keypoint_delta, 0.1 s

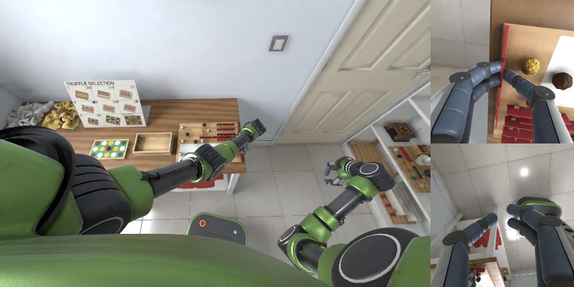R 534 742 238, 0 100 0, -6 0 -100, 13, tips 0 -16 145, 12 15 147, -12 15 147. L 151 875 449, 10 99 1, -99 10 -3, 0, tips 0 8 145, 12 -8 146, -12 -8 146. Base. Camera 1709, 0 87 49, 100 0 0

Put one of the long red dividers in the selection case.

R500500500500500505500500496t500500501i500500500m500500500 L500492500t500491495i500508497m500508497 B500500500
